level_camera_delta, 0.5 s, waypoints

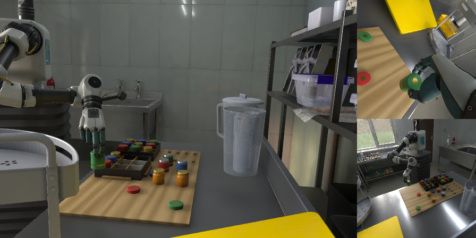R -247 284 942, 0 100 0, 30 0 -95, 39, tips 14 18 124, 24 71 125, 6 72 125, -11 43 56, -22 42 51. Base. Camera 1253, 1 18 98, 100 -3 0

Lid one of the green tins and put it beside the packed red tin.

R536446600501454500485t501519496i498490498m500490497r500500500l500500500 B500500500
